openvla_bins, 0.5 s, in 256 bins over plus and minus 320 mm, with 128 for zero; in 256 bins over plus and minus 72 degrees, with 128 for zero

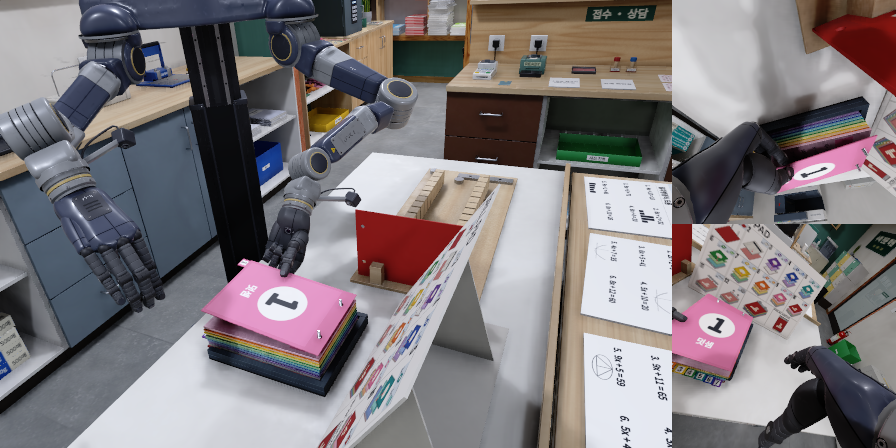R -289 79 669, 6 87 49, 77 27 -58, 96, tips 15 -12 123, 21 106 124, 4 106 125, -13 107 122, -28 104 102. L -93 90 841, -16 53 -83, 17 -81 -56, 0, tips 15 -40 124, 17 -51 125, 7 -45 63, -10 -43 56, -22 -42 51. Base. Camera 562, -6 -87 -48

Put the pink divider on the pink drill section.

128 128 128 128 128 128 255 128 128 128 128 128 128 128 128 128 128 128 128 128 128 128 129 128 128 129 126 131 0 127 132 130 127 124 130 128 128 128 128 128 128 128 128 128 128 128 128
